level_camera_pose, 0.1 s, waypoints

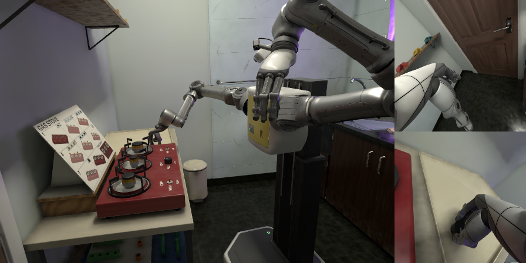R -281 509 1423, 0 100 0, -80 0 60, 31, tips 14 25 134, 26 71 136, 7 73 136, -11 43 71. L 170 128 594, 0 100 0, 53 0 85, 104, tips 9 10 133, 25 -112 135, 6 -113 135, -11 -113 131. Base. Camera 535, -1 28 96, 100 4 0
R430627606500600500420500560031t500500500i500500500m500500500r500500500 L543532398500600500553500585104t500500500i500500500m500500500r500500500 B500500500

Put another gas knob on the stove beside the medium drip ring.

R430621606500600500420500560014t501512498i499494499m499493497r500500494 B500501500
